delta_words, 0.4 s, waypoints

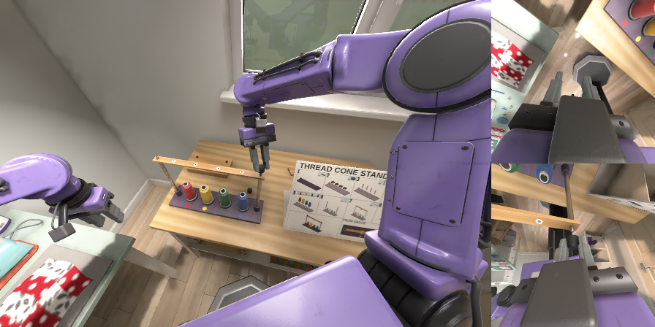R 48 385 324, 16 87 -48, 95 0 31, 23. L -385 453 185, 0 100 0, 97 0 23, 40. Base. Camera 697, 0 76 65, 100 0 0

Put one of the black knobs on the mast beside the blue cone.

R down 18 close 22 L right 0 tipaway 0 B500500500
